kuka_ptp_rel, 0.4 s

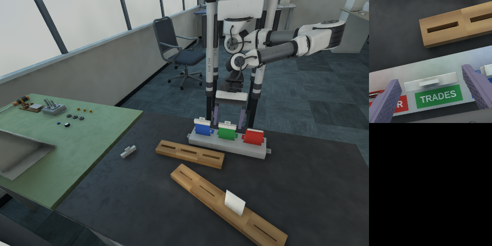R joints -71 98 92 138 116 69 -68, 680 2 104, 52 -5 -85, -10 -100 -1, 82. Torso joints 611. Base. Camera 1205 16 523, -74 -27 -62, -27 96 -9

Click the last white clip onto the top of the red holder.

PTP_REL {A1 -0.41, A2 1.28, A3 -2.76, A4 -0.03, A5 -3.11, A6 0.60, A7 0.82}
